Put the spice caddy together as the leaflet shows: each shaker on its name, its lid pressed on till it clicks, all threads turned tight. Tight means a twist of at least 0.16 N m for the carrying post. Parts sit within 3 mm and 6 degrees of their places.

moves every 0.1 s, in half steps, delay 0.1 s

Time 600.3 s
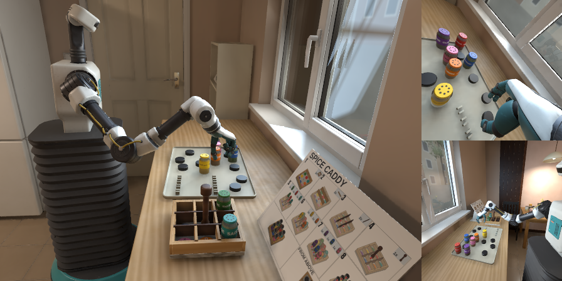C521 R518614499502600499582499557049t515515624i524578625m506579626r490540566l479539560e429604483

R516488606
R516488606
R514490606
R514490606
R516490606500498500500
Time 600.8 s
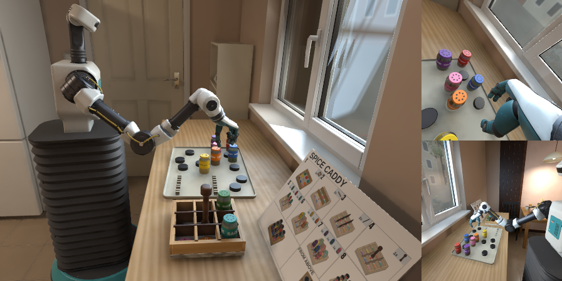C521 R523612526500600499582500557049t515515624i524578625m506579626r490540566l479539560e438607511

R516492606
R516494606500498500500
R516496606
R517496604
R518502607501498498500
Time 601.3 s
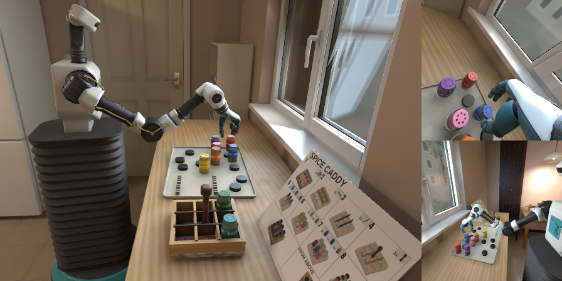C521 R528611554500600499581501558049t515515624i524578625m506579626r490540566l479539560e440601535

R517508603
R517520592503498499500
R514530571503498499500
R508534541
R503532516
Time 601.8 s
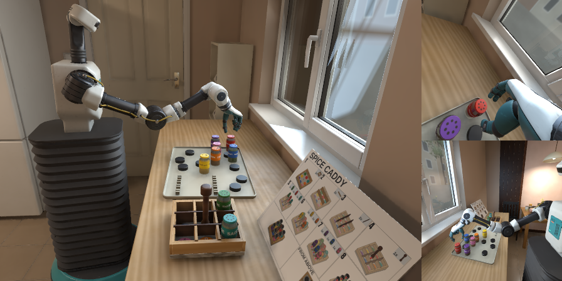C521 R533615578500600500580500560049t515515624i524578625m506579626r490540566l479539560e441592549

R499518504
hold
hold
hold
R497506501500498500500
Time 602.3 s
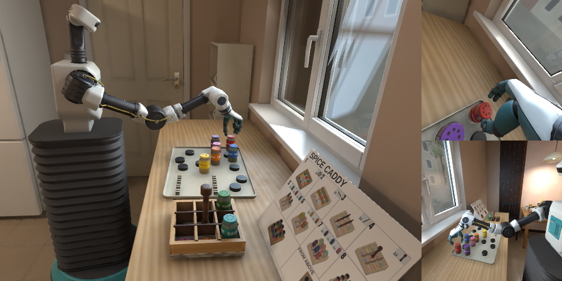C521 R533620580500600500580500560049t515515624i524578625m506579626r490540566l479539560e440593550

R498516499
R496520499
R497516501t500505500i500495500m500495500
R497510501
R497506501t500501500i500499500m500499500
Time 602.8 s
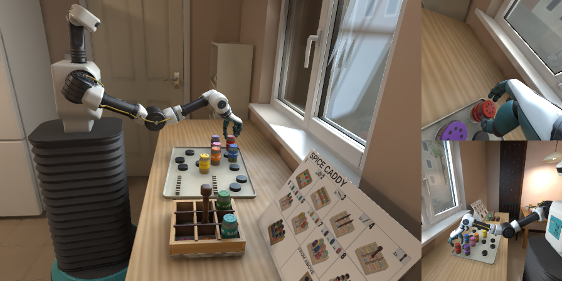C521 R533625580500600500579500561044t515517624i524576625m506576626r490540566l479539560e439594550

Rt500505500i500498500m500497499r500500499l500500499
Rt500502500i500499500m500499500r501500500l500501500
Rt500503500i500497500m500497500l500500499
Rt500507499i499495499m500495499r500501498l500500498
Rt500510498i499494499m500494498r500500497l501500497
hold
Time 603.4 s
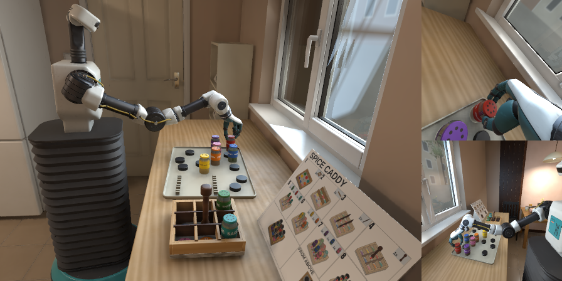C521 R533625580500600500579500561035t515522624i524572625m506572625r491540565l479539559e439595550

R497494501t501510498i500494499m500494499r500500497l501501497
R497486501
R497476501r500500497l500500498
R497466501r499500497l500500498
R495464502
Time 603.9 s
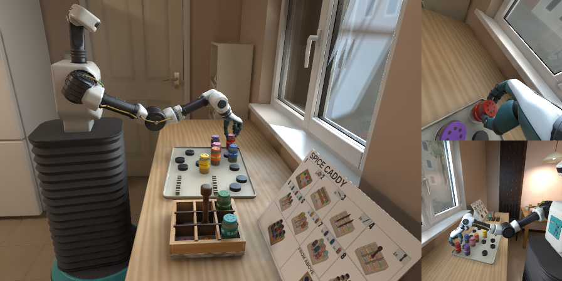C521 R533623580500600500580500561032t515523624i524570625m506570625r491540560l479540554e440594550

R497474503r500501497l500501498
R497488501
hold
Rr499501499l500501499
hold
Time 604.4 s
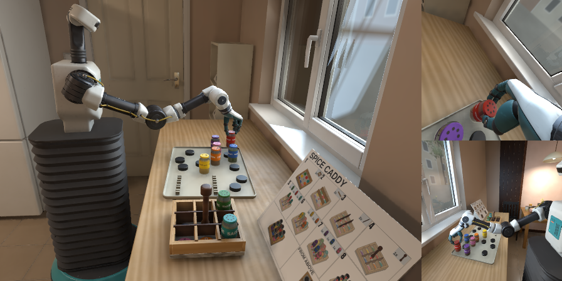C521 R533619580500600500580500561032t515523624i524570625m506570625r490541557l479541552e440592550

R497482497500502500500
R497460490500506500500r500502499
R497438469498510499500
R495430438498514499500
R494432412500516500500
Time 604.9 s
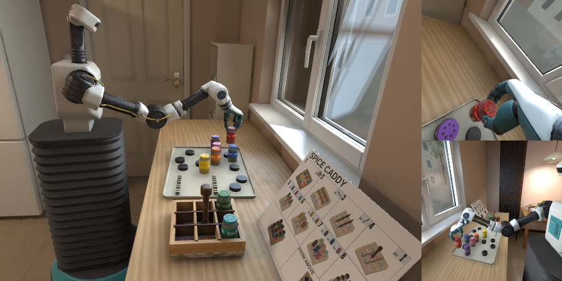C521 R533611575500600500582500557032t516523624i524570625m506570625r490543556l478542551e441591549

R493444399500518500500
R493456393500520500500
R494462391499522502500
R493466388499522502500
R492472390500522500500
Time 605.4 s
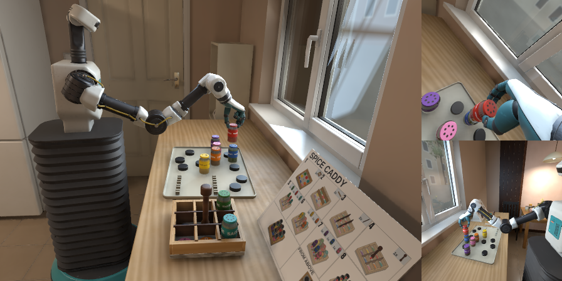C521 R532599548500600500591500541032t516523624i524570625m506570625r490543556l478542551e444594536

R491476386500522500500
R491476386500524500500
R490478383500524500500
R490482385498524499500
R490482385497526501500
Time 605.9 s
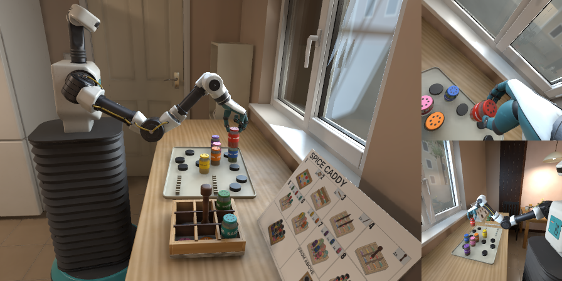C521 R530594518500600500598500521032t516523624i524570625m506570625r490543556l478542551e445595517

R488484389499526502500
R487486386500526500500
R486490384500526500500
R486490384498526499500
R485492386498526499500
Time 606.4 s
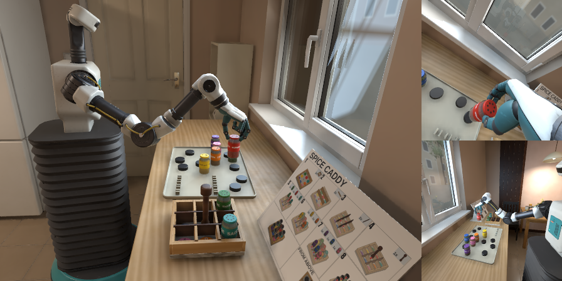C521 R528592487500600500600500498032t516523624i524570625m506570625r490543556l478542551e443593496

R484494387500526500500
R483496387500526500500
R483498387498526499500
R480502388498524499500
R479508390499524497500
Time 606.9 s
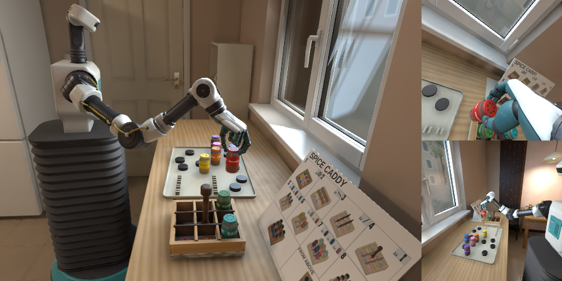C521 R524592457499600500597500474032t516523624i524570625m506570625r490543556l478542551e437589479

R478514387499524497500
R477522389500524500500
R477534395500522500500
R480540416498520499500
R485542448498514499500
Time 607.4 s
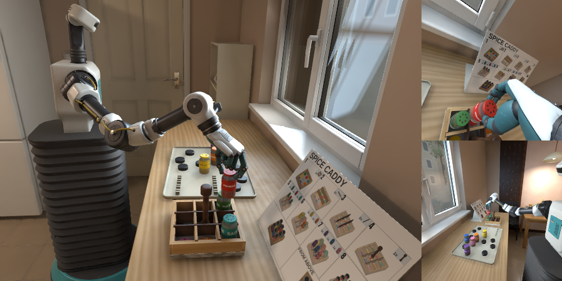C521 R519599428500600500589501455032t516523624i524570625m506570625r490543556l478542551e431585467

R491538478498508499500
R494528493
R496520500
R497514503
R497510503
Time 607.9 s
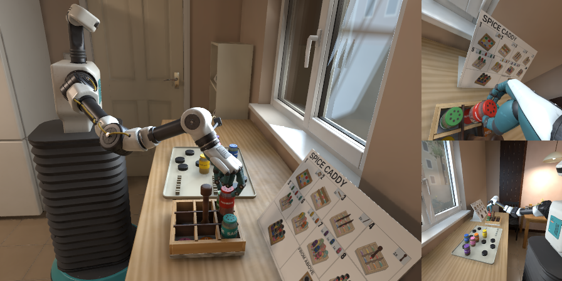C521 R518608423500600499587500451032t516523624i524570625m506570625r490543556l478542551e427587465

R497506503
R497504503
R497502503
hold
hold
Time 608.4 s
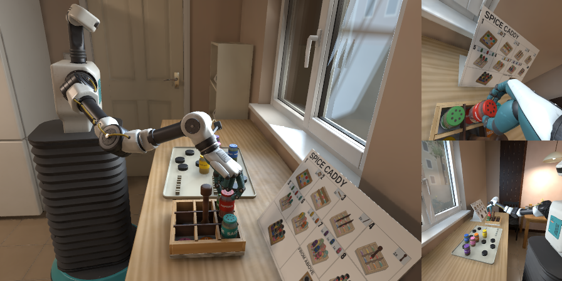C521 R519611423500600499587500451032t516523624i524570625m506570625r490543556l478542551e426588465

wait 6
R496502505498500499500
R495512507496500500500
R495524507
R497532503
R497536501
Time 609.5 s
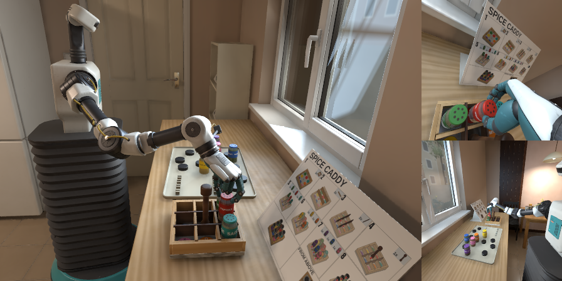C521 R518615424499600498587499451032t516523624i524570625m506570625r490543556l478542551e425590465

R497532503
R497522503
R495512502
R495506502
R497500503t500508499i499497500m500496499
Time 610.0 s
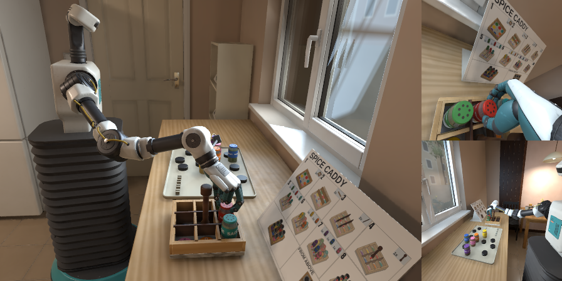C521 R518623424499600498587499451032t516523624i524570625m506570625r490543556l478542551e424593465

R497500501t500503500i500499500m500499500
R497502501t500499500i500501500m500501500
Rt500497500i500503500m500503500
Rt500495500i500505500m500505500
hold
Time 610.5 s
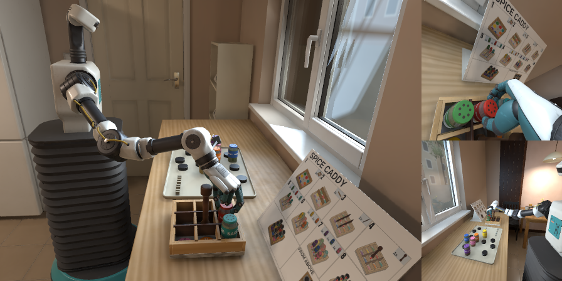C521 R518623424499600498587499451037t515520624i524572625m506572625r490543556l478542551e424593466

Rt500498500m500504500
Ri500501500r500500503l500500503
R497482503i500501500r500498506l500499503
R496464505500498500500r500496505l501498506
R492448521501492498500t500498500i500503500m500502500r500498505l500499503
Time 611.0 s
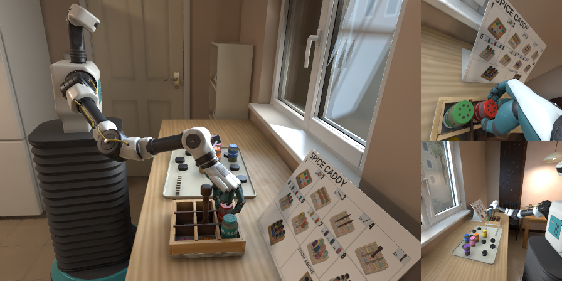C521 R518622424499600498587499451044t515517624i524576625m506577625r490542560l478541554e424593465

R482446549501482498500r500501503l500500503
R475452574500476500500t500498500r500501503l500500502
R473460595500470500500r500500502
R473470607502466501500
R473478612502464501500r500499501l501499501
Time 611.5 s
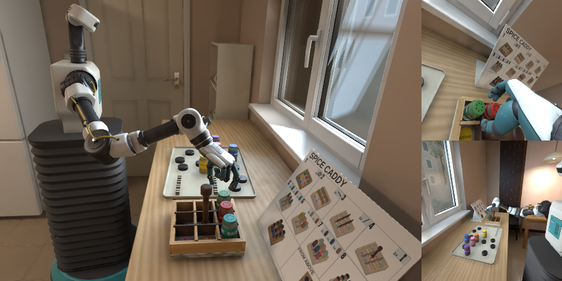C521 R514611440501600497595498468049t515515624i524579625m506579626r490541565l478540558e416591458

R473484612504464501500
R475488612504462501500
R475490612502460501500
R477494613502460501500
R477496613502460501500
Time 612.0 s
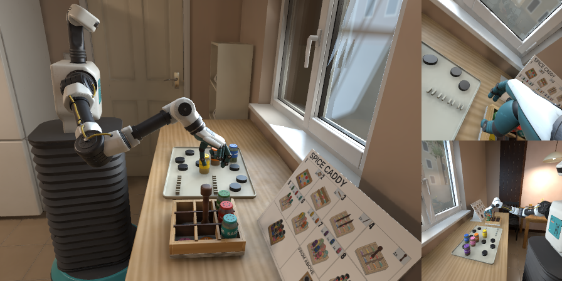C521 R508608469501600498600499501049t515515624i524579625m506579626r490540566l479539559e410591454

R480498612504462501500
R480500612502462501500
R481504613501462503500
R482508611501462503500
R482512611502464501500
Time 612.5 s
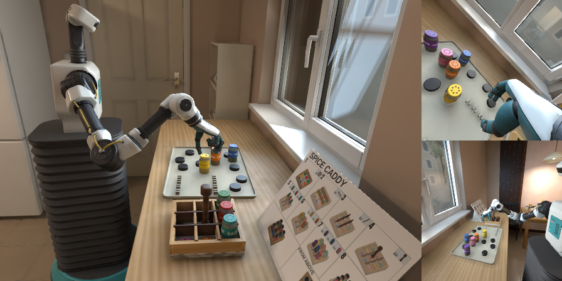C521 R503609497500600500594500535049t515515624i524579625m506579626r490540566l479539559e416603467

R482520600500466500500
R484532588500468500500
R488538560500476500500
R493540530502486501500
R497528507502494501500
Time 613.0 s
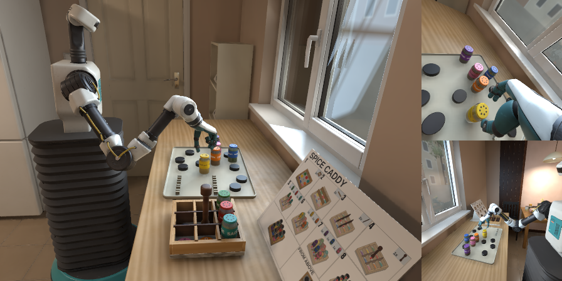C521 R500617519500600500581500559049t515515624i524579625m506579626r490540566l479539559e420616488

R497514501
R497500501
hold
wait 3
R500498500
hold
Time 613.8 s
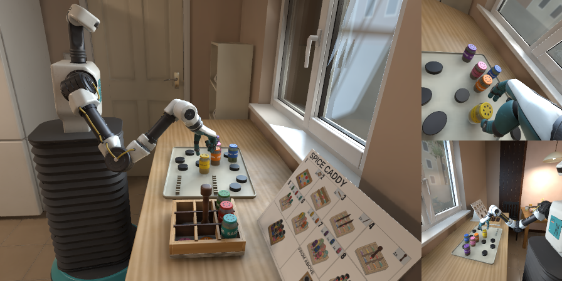C521 R500620519500600501580500560049t515515624i524579625m506579626r490540566l479539559e418618488

hold
hold
R497504501498498499500
R498512499
R498516499
R498514499t500505500i500495500m500495500
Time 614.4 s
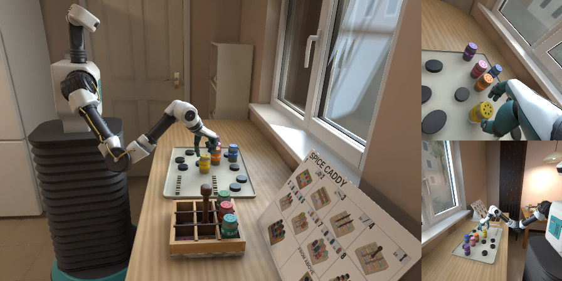C521 R500622518500600500579500561049t515515624i524579625m506579626r490540566l479539559e418618488

R497510501
R499506502t500501500i500499500m500499500
Rt500506499i499498500m500497499r500500499l500500499
Rt500499500i499500500m500499500r500500501l500500501
R497496501t500504500i500497500m500497500r500500499l500501500
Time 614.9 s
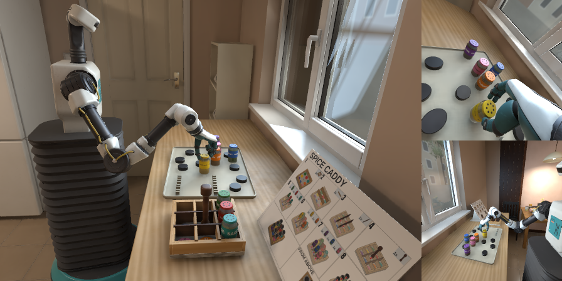C521 R500625518500600500580500561041t515519624i524575625m506575625r490540566l479539559e417619488

Rt500507499i500495499m500496499r500500497l500501498
Rt501511498i500494499m500494498r500500497l501500497
Rr500500497l501500497
Rt501510498i499494499m500495499r500500497l501500498
R497490501t500507499i499495500l500500498
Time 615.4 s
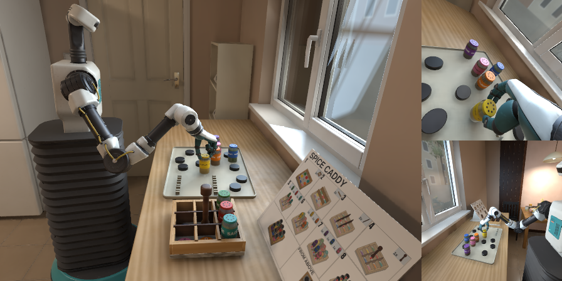C521 R500625518500600500580500561033t515523624i524572625m506571624r490540563l479540557e416619488

R497482501t500506499i500496500m500497500r500500497l500500498
R497472501l500500498
R497464503r500501497l500501498
R497468503m500496499l500501498
Rt501508499i499496499
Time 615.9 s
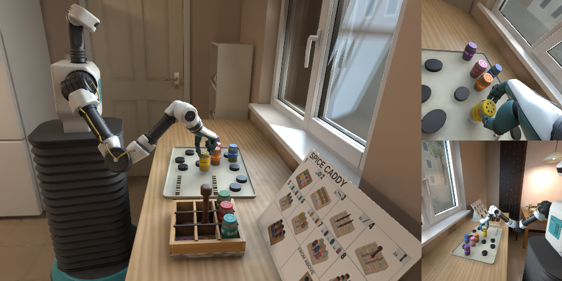C521 R500621518500600500580500561034t515523624i524571626m506571625r490540559l479540553e418618488

Rt501509499i499495499m500495499r500501499l500501498
Rt501510498
Rt501512498i499493499m500494499r499501499
R498492499r499501499
R499476491
